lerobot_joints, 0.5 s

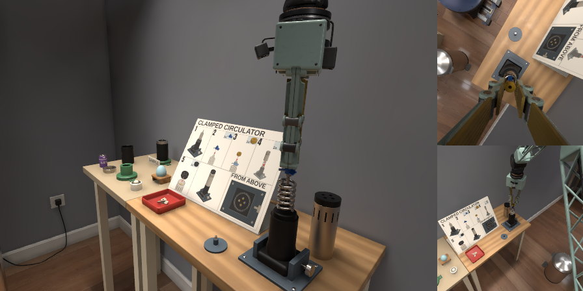R joints 26 38 95 0 47 -140, 756 -359 262, 0 0 -100, 91 41 0, 23. Torso joints 154. Camera 308 -610 395, 68 70 -23, 72 -69 3
{"j1.pos": 26.3, "j2.pos": 37.9, "j3.pos": 94.8, "j4.pos": -0.1, "j5.pos": 47.4, "j6.pos": -140.2, "grip.pos": 13, "t1.pos": 153.5}

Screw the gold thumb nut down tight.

{"j1.pos": 26.3, "j2.pos": 37.9, "j3.pos": 94.7, "j4.pos": 0.0, "j5.pos": 47.5, "j6.pos": -92.7, "grip.pos": 0, "t1.pos": 153.5}
